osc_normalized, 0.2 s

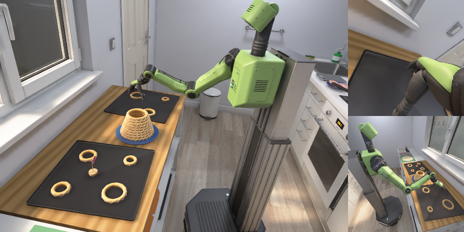R 600 -426 87, 0 -2 -100, 68 -74 2, 96, tips 15 -19 119, 21 112 120, 4 113 121, -13 114 117. Base. Camera 541 1006 758, -12 -86 -49, -99 10 7

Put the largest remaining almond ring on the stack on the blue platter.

[0.007, -0.270, -0.065, -0.002, 0.000, -0.141, -1.00, 0.000, 0.000, 0.000, 0.000, 0.000, 0.000, 0.000, 0.000, 0.000, 0.000, 0.000, 0.000, 0.000, 0.000, 0.000]
